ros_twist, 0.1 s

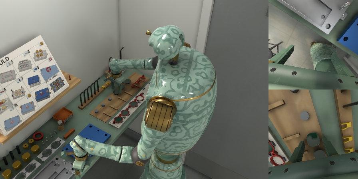R 428 -426 864, 1 -1 -100, 90 -43 1, 52. L 387 263 910, 0 0 -100, 0 -100 0, 110. Base. Camera -93 1138 2321, 18 -73 -66, -97 -26 1

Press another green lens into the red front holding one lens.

right_twist: {linear: {x: 0.003, y: 0.000, z: -0.033}, angular: {x: -0.01, y: 0.04, z: -0.04}}
right_gripper: {position: 0.052}
left_twist: {linear: {x: 0.000, y: 0.000, z: 0.000}, angular: {x: 0.00, y: 0.00, z: 0.00}}
left_gripper: {position: 0.110}
cmd_vel: {linear: {x: 0.000, y: 0.000}, angular: {z: 0.00}}
